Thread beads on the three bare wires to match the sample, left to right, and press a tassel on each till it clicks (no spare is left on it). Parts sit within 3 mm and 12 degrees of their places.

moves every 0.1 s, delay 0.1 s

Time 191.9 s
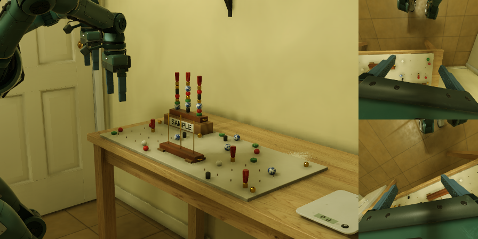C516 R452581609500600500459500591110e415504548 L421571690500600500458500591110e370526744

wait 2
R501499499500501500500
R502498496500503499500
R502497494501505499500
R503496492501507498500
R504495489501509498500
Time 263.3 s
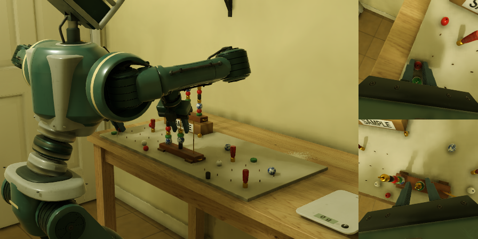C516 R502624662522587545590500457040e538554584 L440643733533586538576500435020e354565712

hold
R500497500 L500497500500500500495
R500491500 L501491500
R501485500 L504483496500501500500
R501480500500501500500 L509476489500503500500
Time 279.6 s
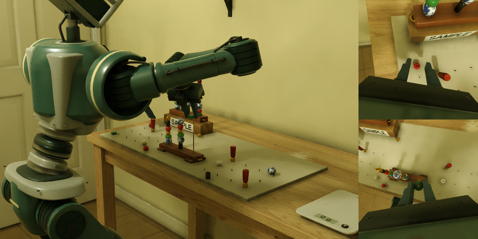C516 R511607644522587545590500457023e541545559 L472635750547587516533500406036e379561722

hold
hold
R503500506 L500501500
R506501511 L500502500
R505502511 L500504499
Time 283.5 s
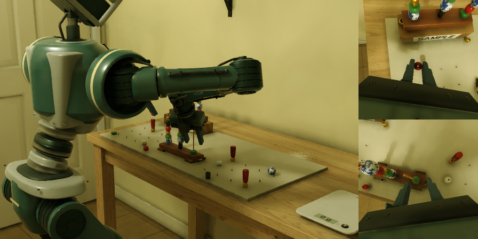C516 R514626641522587545590500456042e543556558 L476626737547587519537500407020e379558722

R522486482 L519479451500495500500
R527492482500501500500 L520481449500495500500
R531498483e495497466 L520483447500495500500e533488501
R533501484500502500500e494499469 L520483447499495500500e537486500
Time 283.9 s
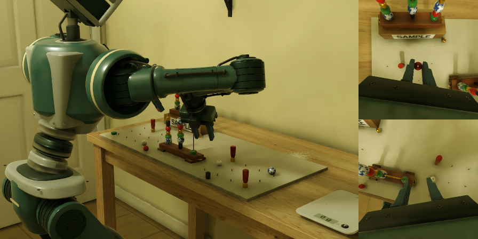C516 R523622634523586545589500455042e542555547 L483618719545587522543500410020e385556723

R534504485e494502472 L520484447499495500500e541487498
R534506485e494504475 L521483446499494499500e546487495
R535508485500501500500e494504477 L520484446500494500500e550486491
R535507485500502500500 L520484446500495500500e553485486
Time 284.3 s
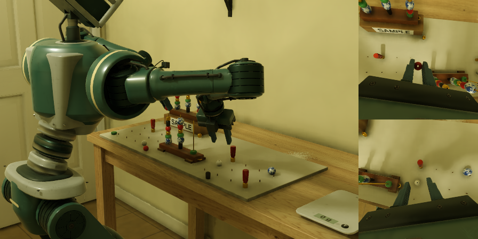C516 R539625627523587544588500453042e539555532 L492611694543586526551500414020e408549721

R534506485 L520484447499495500500e552485482
R534506486500501500500 L520484447499495500500e552485477
R533507486500501500500 L520484448500495500500
R532507486500502500500 L519486450500496500500
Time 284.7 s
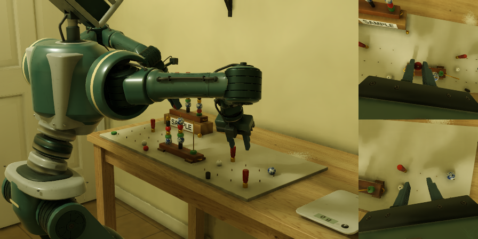C516 R551627622524586544588500452042e537557527 L499605675541587528556500417020e424544714

R531506487 L518489452499496500500
R529506488 L516492455499496500500
R527507488500501500500 L515497460500497499500
R525508489 L513502465500498499500
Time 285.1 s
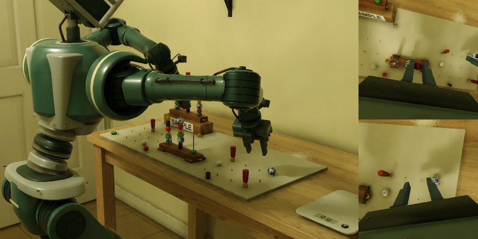C516 R564630617525587544587500450042e536558523 L507601655539587531561500421020e443541702

R522508491 L509509475500498500500e521501478
R519509492 L505514484
R514509494 L503513493
R509509496499501499500 L501510498
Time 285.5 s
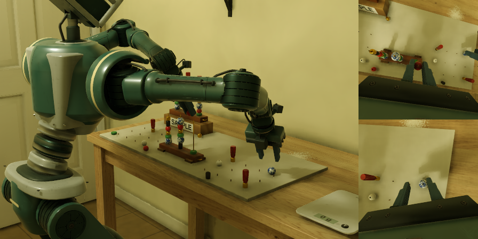C516 R573633613525587544586500450042e535559523 L510605646539587532563500422020e452541692

R504506499 L500505500
hold
hold
hold
R500500500 L505500504
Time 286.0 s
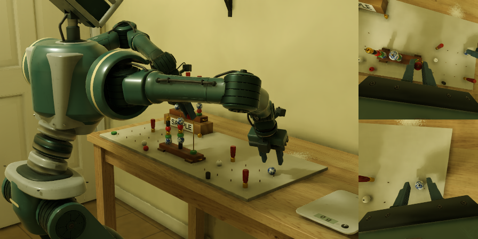C516 R574635612526587543586499449042e536560523 L510606646539587532563500422020e453543692

R500501500 L509501508
R500503500 L508502508
R500504500 L505503505
R500504500 L502504502
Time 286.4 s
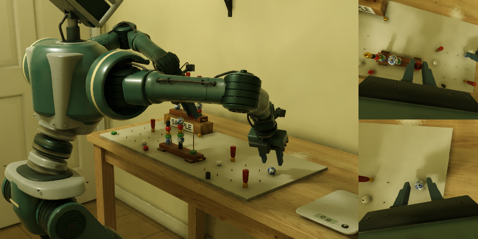C516 R574636612526587543586499449042e536560523 L513607648539587532563500422020e453543692

R500505500 L501504501
R500506500 L500505500
R500506500 L500507500
R500506500 L500512500
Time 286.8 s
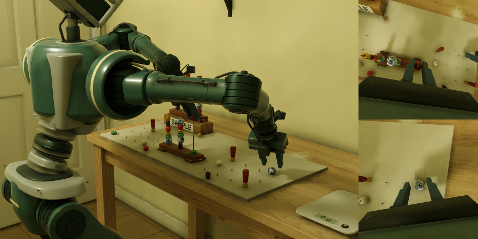C516 R574638612526587543586499449042e536561524 L513609649539587532563500422020e453544692

R500506500 L500516500
R500506500 L500524499
R500506500 L500531499
R500506500 L500537499
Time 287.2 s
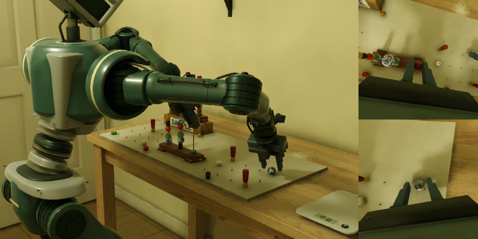C516 R574641612526587543586499449042e537562525 L513617649539587532563500422020e454548692

R500505500 L499539500
R500504500 L499534500
R500504500 L499526500e504513496
R500503500 L500517499e502507498
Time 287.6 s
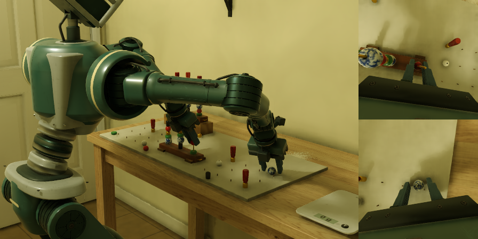C516 R574643612526587543586499449042e537562525 L513632649539587532563500422020e456557691

R500502500e501497502 L500510499e501504499
R500501500
L499501500
hold
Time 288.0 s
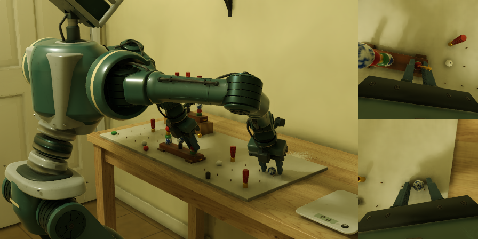C516 R574643612526587543586499449042e537562526 L513635649539586532563500422020e457559690

hold
R499500500500500501479 L500500500500500500516
hold
hold
L500500500
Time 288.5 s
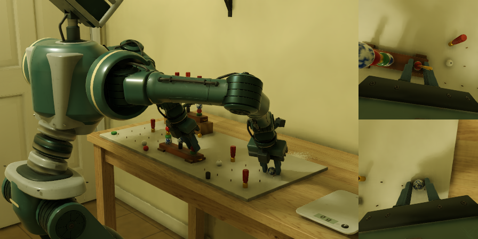C516 R574644612525587543586500449029e537562526 L513635649539586532563500422030e457559690

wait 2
R500499500 L500498500500499500500
R500494500 L500489500500498500500
R499487500 L500479500500495500500
R492478504 L500468501500492500500
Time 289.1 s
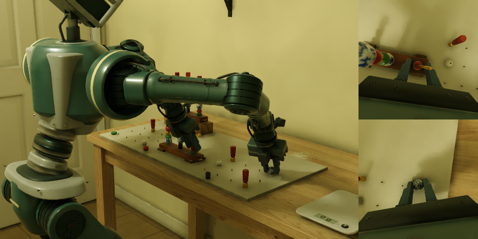C516 R574643612525587543586500449026e537562526 L513634649539586532564500423036e457559690

R483472509501499499500 L500460502500489500500
R472471514 L500453506500485500500
R463473518500498500500 L501452513500482500500e496474498
R457475521e503489508 L503462528500481500500
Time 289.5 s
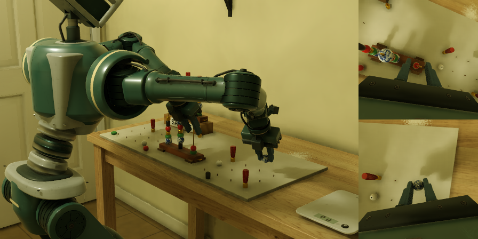C516 R568632615526586544586500450026e536559523 L513618650533586538575500434036e456551690

R454477523500498501500 L505476543500480500500
R452477524500498500500 L506496552500479501500
R451478524500498500500 L506511555500480501500
R451478524500498500500e508486528 L506520556500481500500
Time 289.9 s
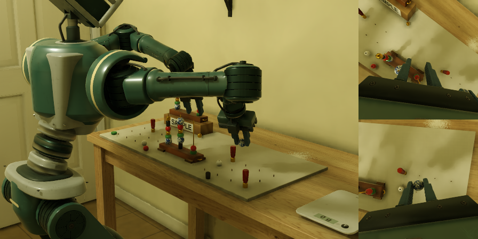C516 R549622625524586544588500452026e538555528 L515607665521587545591500458036e453546693

R452478524500497501500e507483532 L506522556501483500500
R454479523e506483535 L506522555501489500500
R457480521500498500500e504484536 L507523554501495500500
R460482519e502484536 L507524552
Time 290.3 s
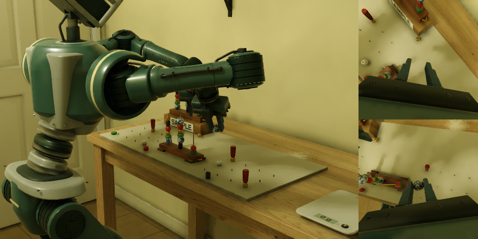C516 R529613634523586545589500455026e541549541 L517616688510587549598500480036e450552698

R464484518500499500500 L506525549
R471487515 L505527540
R478490511500499501500 L504528532
R488497506 L503526520
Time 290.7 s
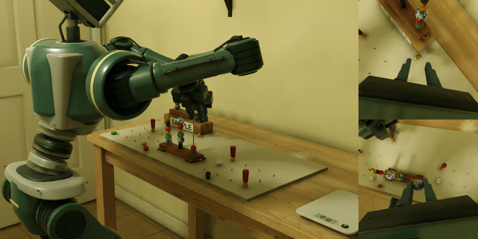C516 R514606642522586545590500456026e541543555 L520626708509587549598500482036e446559702

R496504502500499500500 L502521510
L501512502
hold
R500500500
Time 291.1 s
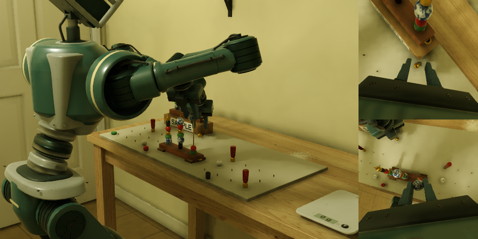C516 R511607643522587545590500457026e541543558 L521635714509586549598500481036e447564702

L500500500
R501500501
R503500507 L500501500
R505501513 L500502500
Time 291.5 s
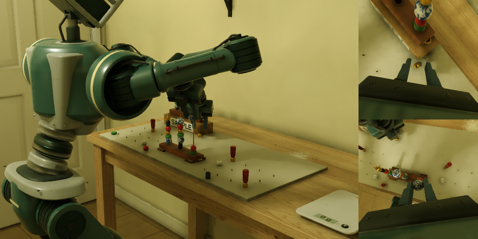C516 R511607643522587545590500457026e541543558 L521635714510586549598500481036e447564702

R505501512 L500504500
R503501507 L500505500
R501502503 L500505499
R500504501 L500505499
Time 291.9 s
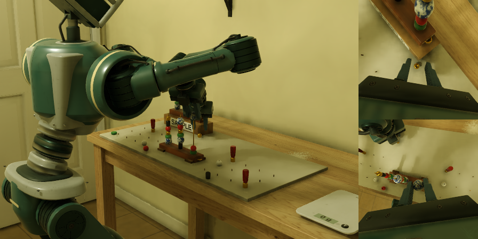C516 R513607648521587545590500457026e541543561 L521636714510586549598500481036e447565702

R500506500 L500506500
R500508500e500500502 L500507500
R500513500 L500507500
R500519500 L499507500
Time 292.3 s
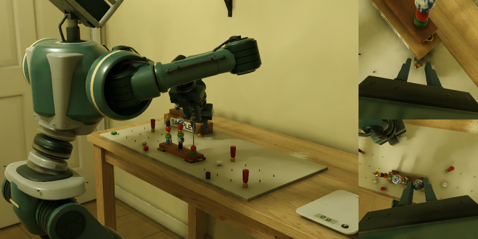C516 R513609648521587545590500457026e541544562 L521639714510586549598500481036e447566702

R500530500 L500506500
R500537500 L500506500
R500537499 L500505500
R500531499e501516507 L500505500
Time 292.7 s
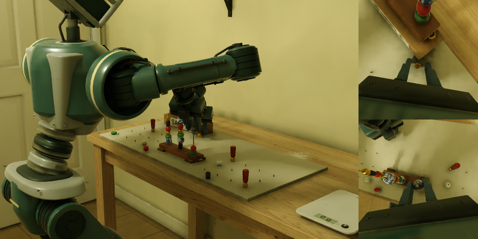C516 R513621648522587545590500457026e542551564 L521641714509586549598500481036e447568701

R500521500 L500504500
R500512500 L500503500
hold
hold
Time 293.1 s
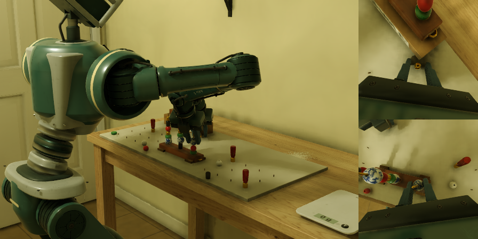C516 R513630648522587545590500457026e543556567 L521643714510586549598500481036e448569701

R500500500
hold
R500500500500500500516 L500500500500500500475
hold
hold
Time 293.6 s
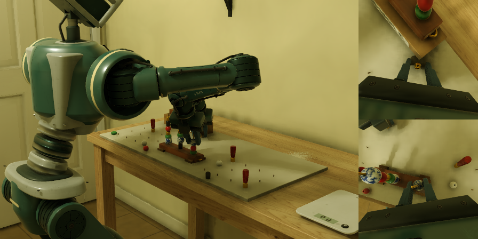C516 R513631648522587545590500457030e543556567 L521643714510586549598500481036e448569701

hold
hold
hold
L500499500
R499496498500499500500 L500494500
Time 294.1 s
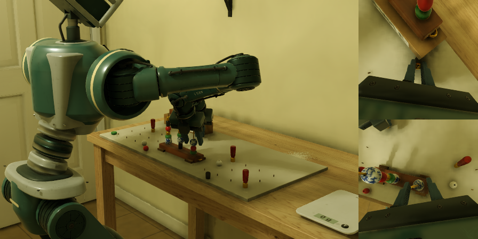C516 R513631648522587545590500457042e543556566 L521643714510586549598500481015e448569701

R499493494500498500500 L500487499
R499491489500496500500 L499478492500505500500
R501491485500495500500 L498472482500510500500
R502493481500493500500 L496471471500515500500
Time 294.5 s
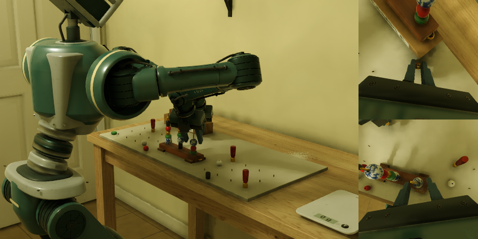C516 R513628645520587546592500460042e543554561 L520637711512586549597500477015e446563703

R503496478500492500500 L495474465500517500500
R505499477500492500500 L494477461499519500500
R506501477499491500500 L494480460499520500500e494480503
R506503476499490500500 L494482460500521500500e496482501
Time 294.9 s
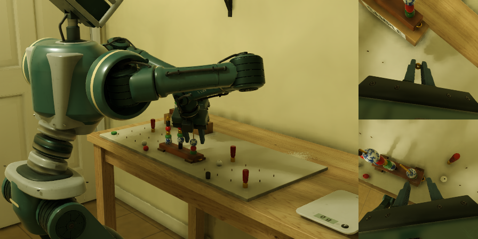C516 R514626637516586548595500469042e543554550 L518627699522586545590500456015e443558706

R506503476500490500500 L494483461500521501500
R506504476500490501500 L495483462500520500500
R506504477500489500500 L495483462500520500500
R506504477500489500500e488508463 L495483461500521500500
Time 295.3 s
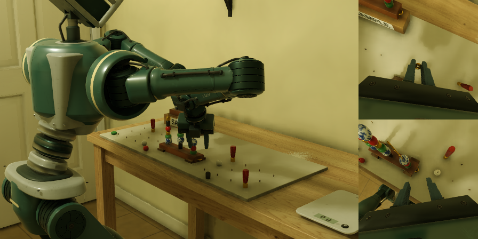C516 R517628627508587549599500483042e540554535 L516620682534586537573500432015e441551706

R505504477500490500500e486513464 L494483461499521500500
R506504477500490500500e484514465 L494483460499520500500
R506505478500490500500 L494483460500519500500
R506505477500491500500 L494483461500517500500
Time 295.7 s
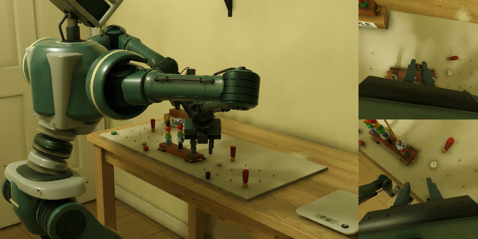C516 R519629617501586550600500498042e534559520 L513613666544586525550500413015e440547705

R506506478500492500500 L494484463500516500500
R505507480500492500500 L494486468500513501500
R505509483499493500500 L495490474500510501500
R504510487499495500500 L498497485499505500500
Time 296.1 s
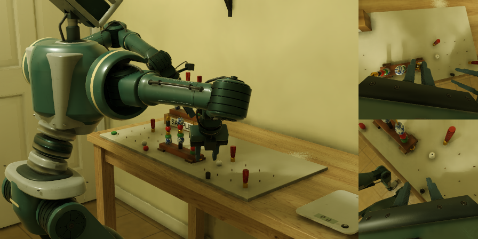C516 R521632608495586550599500511042e527562509 L511606651548587515529500404015e443543702

R502509492500496500500 L500503495
R501506496500498500500 L500505500
R500502499 L500502501500500500500
hold
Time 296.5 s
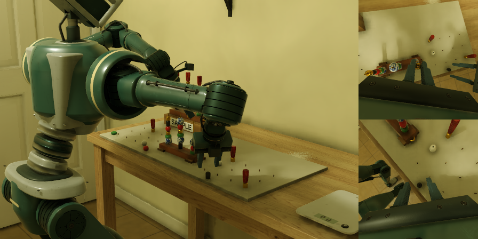C516 R522635604492586550599500516042e525563506 L510606647548587512525500403015e444543702

hold
L500500500
R500500500500500500489 L501500500
R500501500 L505501501
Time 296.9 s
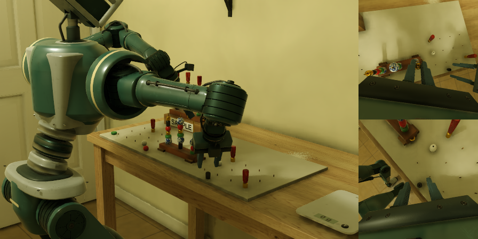C516 R522635604492587549599500516042e525563507 L510606647548587512525500403015e444543702

R500502500 L509501502
R501504500 L509502502
R500505500 L506502502
R500506500 L502503501
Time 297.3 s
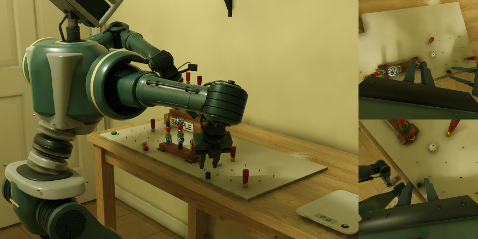C516 R522636604492587549599500516031e525563507 L513607648548587512525500403015e445544701

R500506500 L500504500
R500507500 L500506499
R500507500 L500507499e501500499
R500507500 L500510500
